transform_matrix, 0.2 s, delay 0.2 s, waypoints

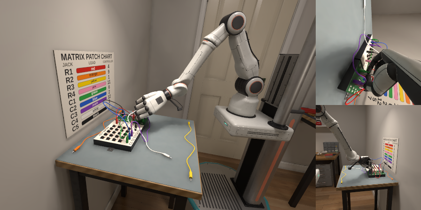R 700 110 64, 76 -26 -60, 33 95 -1, 0, tips 23 54 155, 28 77 158, 9 62 102, -14 57 91, -30 56 82. Base. Camera 587 861 413, 0 -94 -34, -100 -3 9
matrix: -0.565 0.326 0.758 0.700 0.190 0.945 -0.265 0.110 -0.803 -0.005 -0.596 0.064; gripper: 0.000; thumb: 0.023 0.054 0.155; index: 0.028 0.077 0.158; middle: 0.009 0.062 0.102; ring: -0.014 0.057 0.091; little: -0.030 0.056 0.082
base: 0.000 0.000 0.000

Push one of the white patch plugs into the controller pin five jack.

matrix: -0.566 0.327 0.757 0.699 0.191 0.945 -0.265 0.110 -0.802 -0.005 -0.597 0.061; thumb: 0.029 0.080 0.140; index: 0.032 0.052 0.141; middle: 0.009 0.062 0.097; ring: -0.014 0.057 0.087; little: -0.029 0.057 0.078
